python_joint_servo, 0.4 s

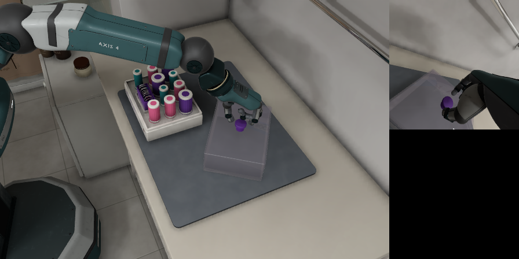R joints 14 46 57 40 9, 784 -155 118, 3 9 -100, 94 -35 0, 21, tips 15 22 124, 16 72 125, 6 43 74. Torso joints 475. Base. Camera 562 -725 773, 12 64 -76, 99 -17 1
arm.servo_j([0.238, 0.803, 0.994, 0.696, 0.155])
arm.gripper.move(0.021)
arm.move_thumb(0.015, 0.022, 0.124)
arm.move_index(0.016, 0.072, 0.125)
arm.move_middle(0.006, 0.043, 0.074)
torso.move(0.475)
base.move(0.000, 0.000, 0.000)

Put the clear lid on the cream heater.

arm.servo_j([0.236, 0.814, 1.033, 0.643, 0.167])
arm.gripper.move(0.014)
arm.move_thumb(0.015, 0.026, 0.124)
arm.move_index(0.015, 0.067, 0.125)
